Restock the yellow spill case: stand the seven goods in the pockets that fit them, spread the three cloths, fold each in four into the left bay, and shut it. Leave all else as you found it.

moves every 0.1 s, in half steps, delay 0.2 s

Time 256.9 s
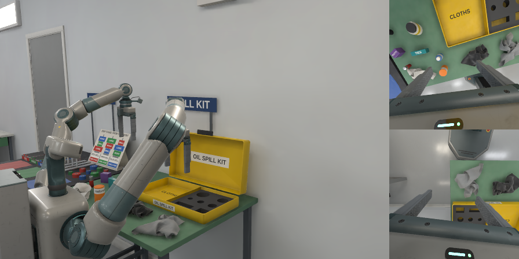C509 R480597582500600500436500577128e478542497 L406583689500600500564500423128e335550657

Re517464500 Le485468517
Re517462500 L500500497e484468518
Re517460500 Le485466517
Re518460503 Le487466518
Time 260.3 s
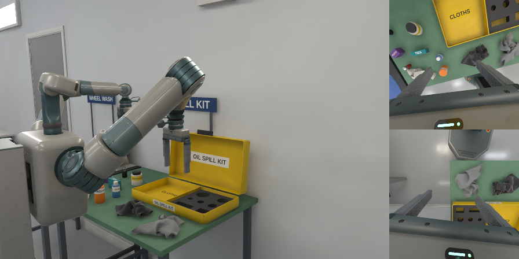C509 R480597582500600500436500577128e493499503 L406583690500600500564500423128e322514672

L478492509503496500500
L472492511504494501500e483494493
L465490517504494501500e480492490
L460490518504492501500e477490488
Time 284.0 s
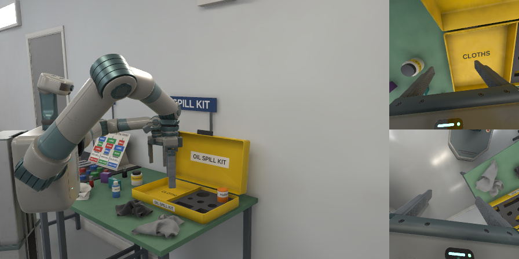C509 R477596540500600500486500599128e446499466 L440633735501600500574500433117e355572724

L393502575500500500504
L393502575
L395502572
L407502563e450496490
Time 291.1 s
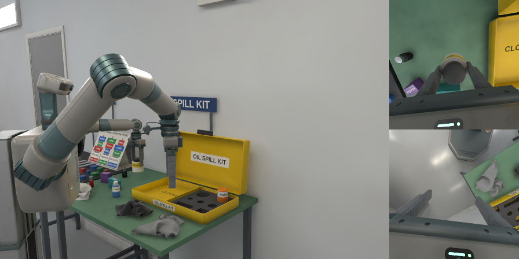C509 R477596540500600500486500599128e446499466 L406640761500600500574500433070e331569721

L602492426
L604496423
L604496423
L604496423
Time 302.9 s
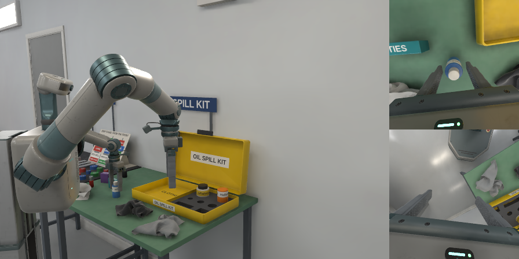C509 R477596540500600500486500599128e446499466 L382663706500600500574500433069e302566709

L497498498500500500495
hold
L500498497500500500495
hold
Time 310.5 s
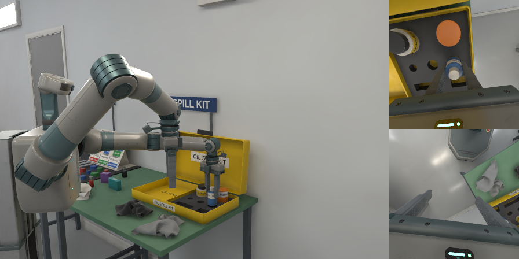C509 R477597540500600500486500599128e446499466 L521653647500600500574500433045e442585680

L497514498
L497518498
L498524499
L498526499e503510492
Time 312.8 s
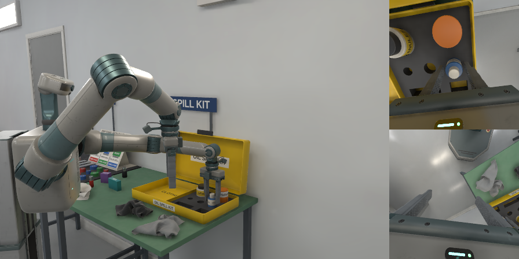C509 R477597540500600500486500599128e446499466 L521660647500600500574500433060e442588679

L496404499
L492396504e502448504
L486396512e498446509
L467416531e477456531
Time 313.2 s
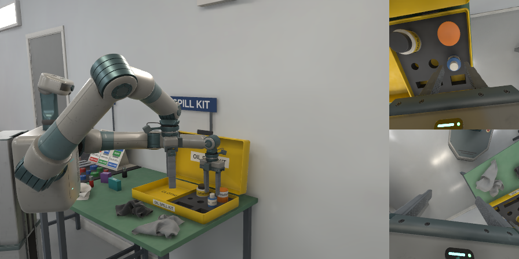C509 R477597540500600500486500599128e446499466 L521647647500600500574500433060e442583680

L446442552
L427470573
L414490586
L408500591
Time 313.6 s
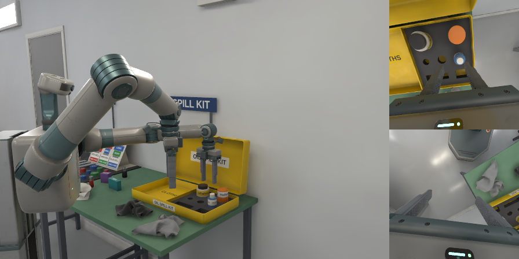C509 R477597539500600500486500599128e446499466 L516634652500600500574500433060e439575686

L407504593500500500503
L405504592
L405504592
L405504592e402498562
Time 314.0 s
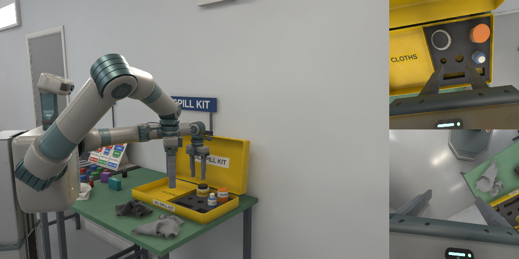C509 R477596540500600500486500599128e446499466 L502634668501600500574499433063e425576699

L407504593e401494556
L407502593
L405502592
L404504593
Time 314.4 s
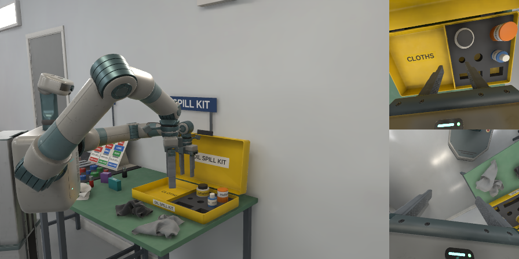C509 R477597540500600500486500599128e446499466 L487635684501600500574499433063e408576711

L404504593
L407502593
L407502593
L405504592
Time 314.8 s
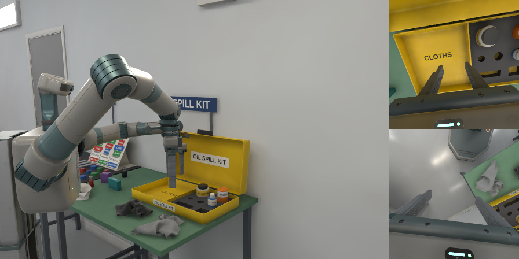C509 R477596540500600500486500599128e446499466 L472636699501600500574499433063e390576719

L405504592500500503503
L405504592
L407502593
L407502593
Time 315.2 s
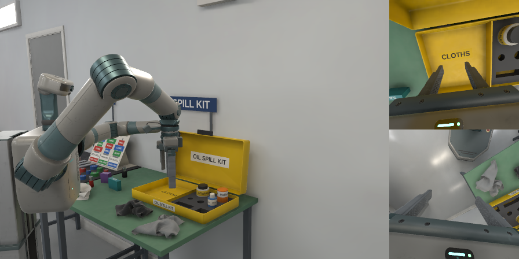C509 R477596540500600500486500599128e446499466 L457637715500600500574500433066e373575723

L407502593
L405504592
L405504592
L407502593
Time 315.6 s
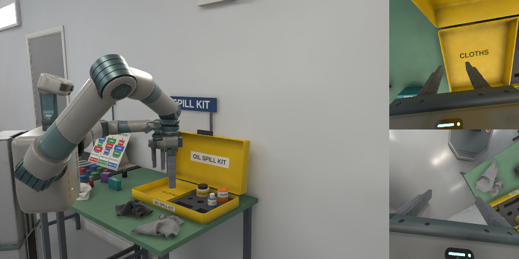C509 R477596540500600500486500599128e446499466 L442638731500600500574500433066e358573724

L407502593
L407502593
L407502593
L404504593
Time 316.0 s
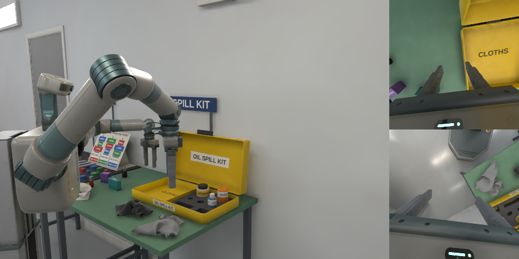C509 R477596540500600500486500599128e446499466 L427639747500600500574500433066e346571724

L404504593501500498503
L407502593e466498495
L407502593
L407502593
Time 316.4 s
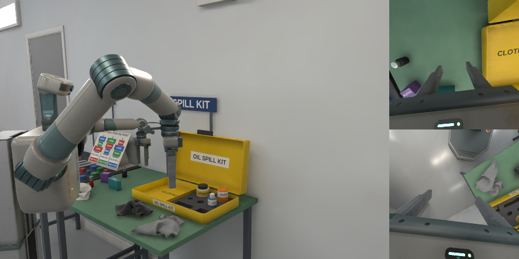C509 R477596540500600500486500599128e446499466 L412640762500600499574499433069e337569722

L404504593
L405504592
L405502592
L408502591
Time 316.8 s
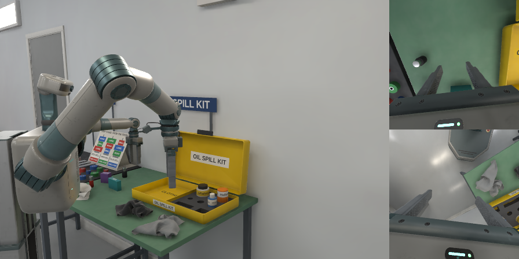C509 R477596540500600500486500599128e446500466 L397641778501600499574499433069e333569721

L412502589
L422502579
L433502565
L451500546
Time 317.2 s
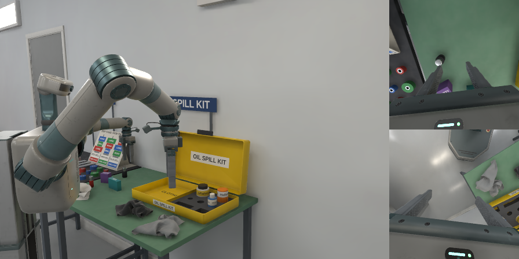C509 R477596540500600500486500599128e446500466 L382642794501600499574499433069e335569722

L466498530
L481498516
hold
hold
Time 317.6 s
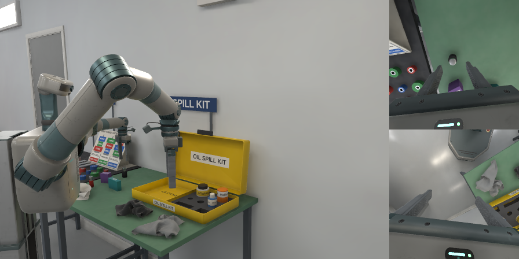C509 R477597540500600500486500599128e446500466 L374642802501600499574499433069e341571723

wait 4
L500496497
hold
L501496496
hold
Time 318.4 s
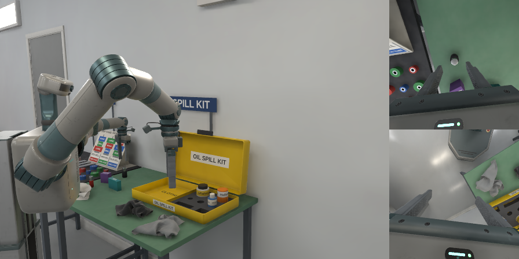C509 R477596540500600500486500599128e446500466 L374642803500600500574500433069e342571723

hold
hold
L497504498
L498512496500498500496
L498528496
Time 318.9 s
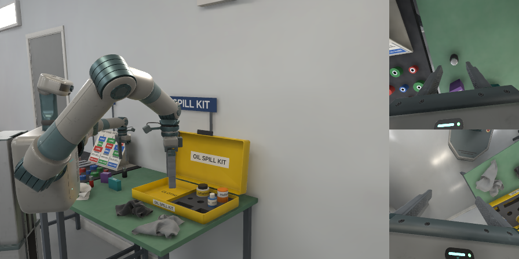C509 R477597540500600500486500599128e446500466 L374642802500600500574500433069e342571723

L500542497502500501495
L498554496
L498560496
L498562496
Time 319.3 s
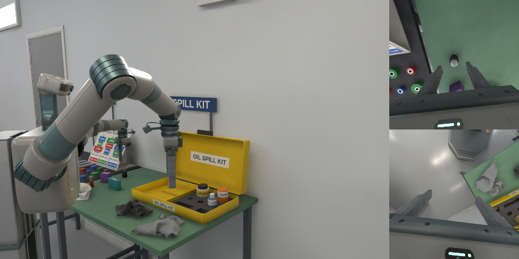C509 R477596540500600500486500599128e446500466 L374648802500600500574500433069e343571723

L500560497
L500556497
L500552497
L498542496
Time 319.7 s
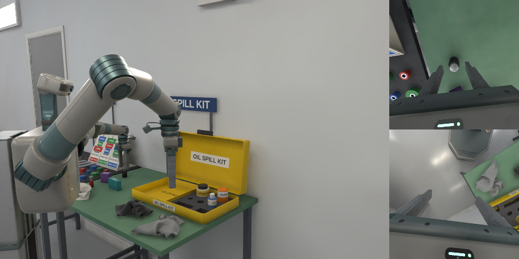C509 R477596540500600500486500599128e446500466 L374658802500600500574500433064e345573723

L498530496
hold
hold
hold
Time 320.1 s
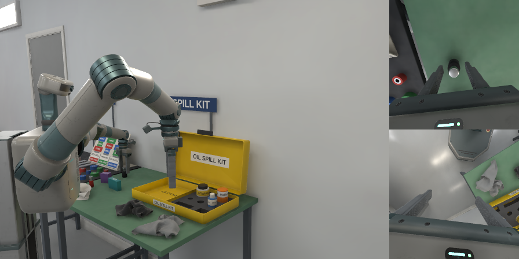C509 R477597540500600500486500599128e446500466 L374666802500600500574500433064e347576724

L500498497
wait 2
L498496499500500500496
hold
L498496496500500500496
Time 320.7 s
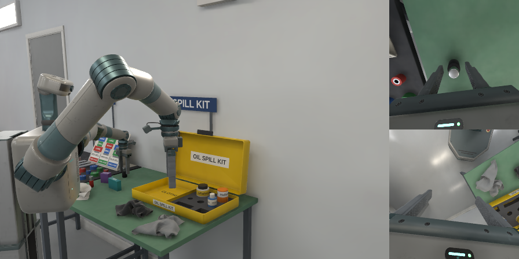C509 R477596540500600500486500599128e446500466 L374666802500600500574500433064e348576724

L498496496500500500496
L498496496500500500496
L500496497500500500496
L500498497500500500496
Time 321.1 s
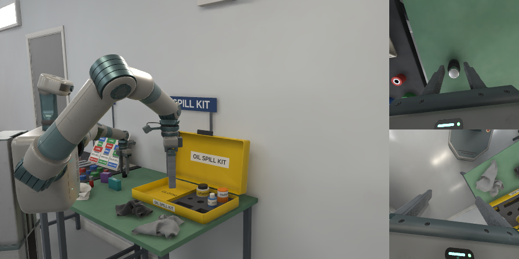C509 R477597540500600500486500599128e446500466 L374666802500600500574500433054e348576724

L500498497501500498496
L498498496501500498496
L497496498500500500496
L497496498500500500496
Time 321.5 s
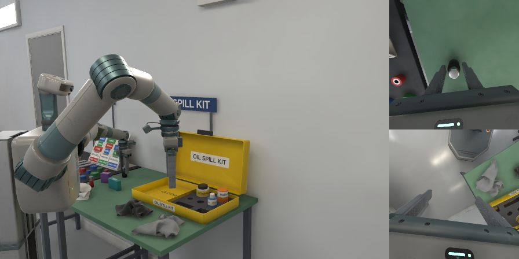C509 R477597540500600500486500599128e446500466 L374666802500600500574500433046e348576724

L500496497500500500496
L500496497500500500496
L498496496500500500496
L498496496500500500496
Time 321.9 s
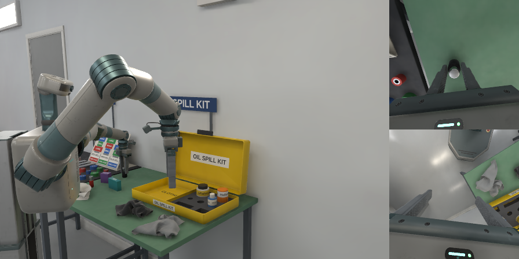C509 R477597540500600500486500599128e446500466 L374666802500600500574500433038e348576724

L498498496500500500496
hold
L498498496500500500496
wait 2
L498490496500500500505
L498478496
L500456497
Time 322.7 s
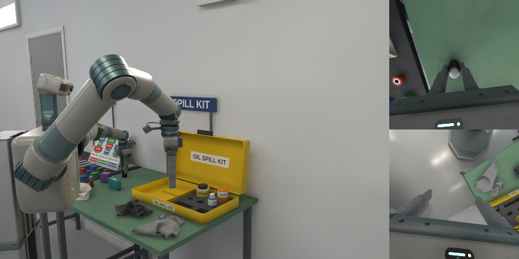C509 R477597540500600500486500599128e446500466 L374666802500600500574500433035e348576724

L498436496
L498410496
L499394494
L504386491
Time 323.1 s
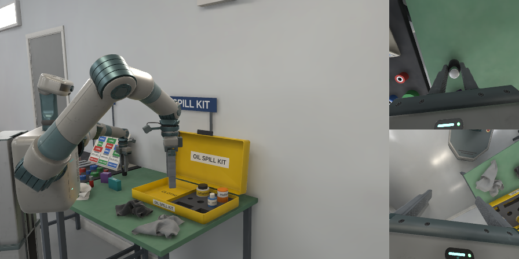C509 R477597540500600500486500599128e446500466 L374661802500600500574500433035e346574724

L510390483
L524408468
L539428454e469492495
L557454435e468500496
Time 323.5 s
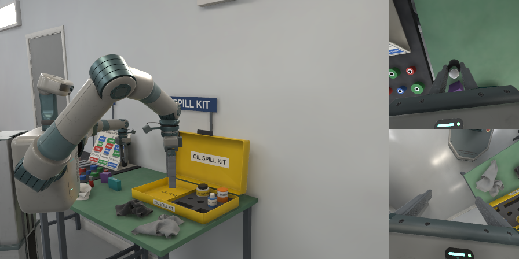C509 R477596540500600500486500599128e446500466 L375644801500600500574500433035e341570723

L571472421
L581486410
L584494406
L587498402
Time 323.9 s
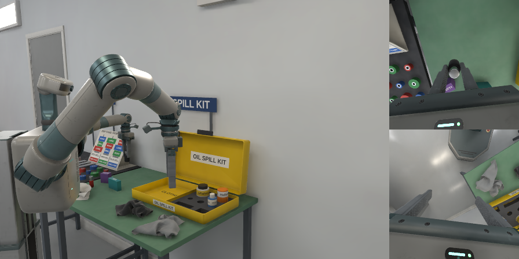C509 R477596540500600500486500599128e446499466 L383635793500600501574501433035e334569722

L588498401
L588498401
L590498402
L590498402
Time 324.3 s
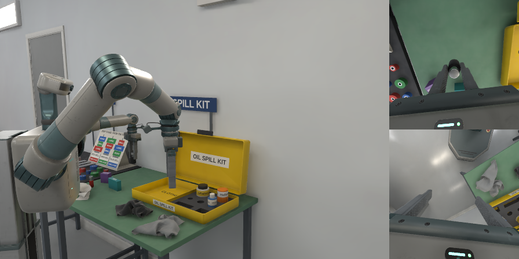C509 R477597540500600500486500599128e446499466 L397634778499600501574501433035e332569721

L590498402
L587498402
L587496402
L587496402
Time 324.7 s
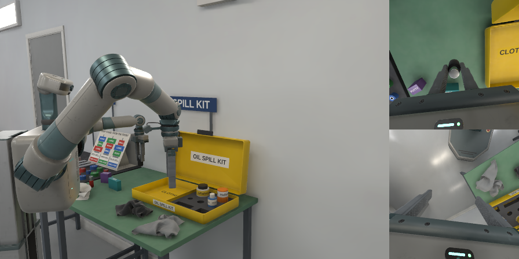C509 R477597540500600500486500599128e446499466 L412634762500600501574501433035e336569722

L587496402
L588496404
L588496404
L586498404
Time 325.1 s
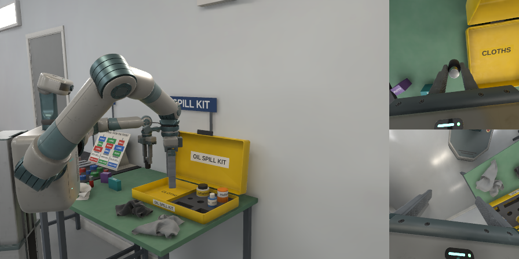C509 R477596540500600500486500599128e446499466 L426634746500600501574501433035e344570723

L586498404
L586496404
L587496405e591508498
L587496405e595504496
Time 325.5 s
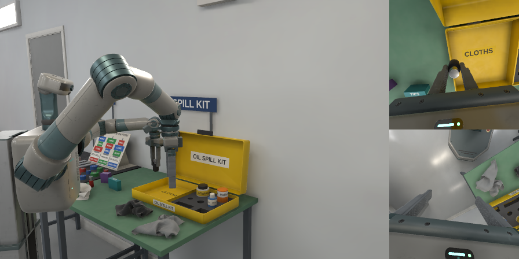C509 R477597540500600500486500599128e446499466 L441635731500600500574501433035e356572724

L588496404
L587496402
L587496402
L586496404
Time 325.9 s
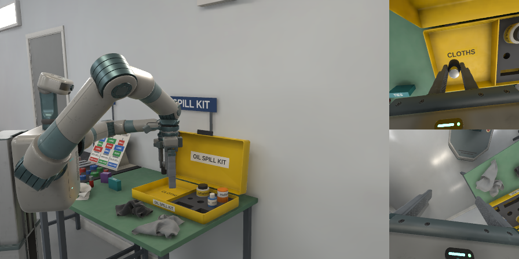C509 R477597540500600500486500599128e446499466 L455635715500600500574500433035e371573723

L587496405
L587496405
L587496402
L587496402
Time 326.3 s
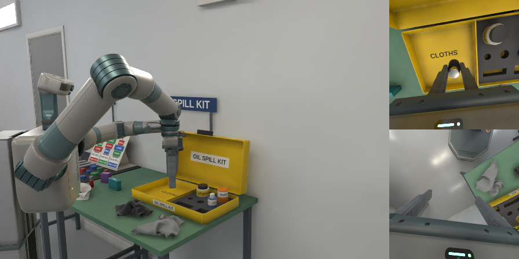C509 R477596540500600500486500599128e446499466 L470635700500600500574501433035e387575720

L587496402
L586498404e605502445
L586498404e604500440
L584498406e602496436
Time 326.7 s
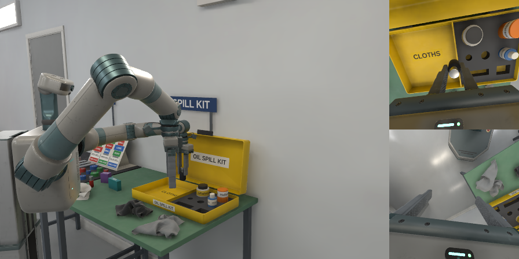C509 R477597540500600500486500599128e446499466 L484634684499600500574501433035e405577713

L582500409
L569508424
L551518441
L534530460
